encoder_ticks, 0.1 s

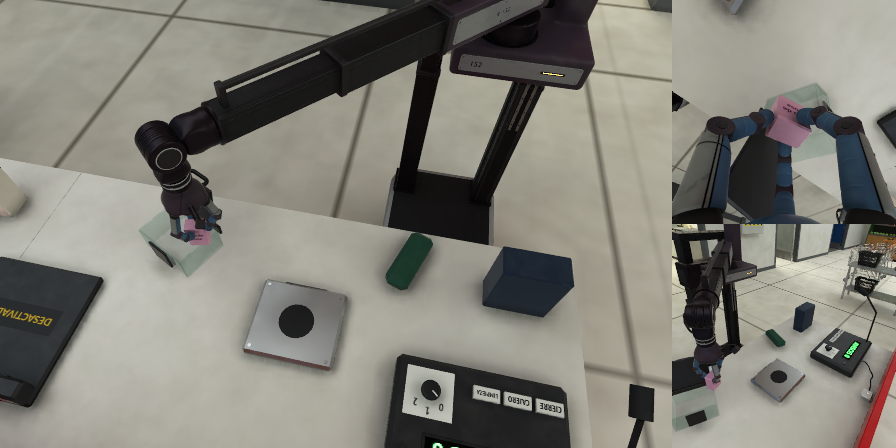R joints 42 254 242 0 -90 33, 742 -629 149, 0 0 -100, 26 -97 0, 32, tips 0 -22 146, 21 13 146, -22 14 146. Torso joints 815. Camera 1215 -217 952, -56 -12 -82, -21 98 0
2529,254,242,2048,1021,2420,32,0,-22,146,21,13,146,-22,14,146,815

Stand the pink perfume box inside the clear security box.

2565,264,252,2045,1025,2462,17,0,-12,142,8,7,140,-8,6,140,815
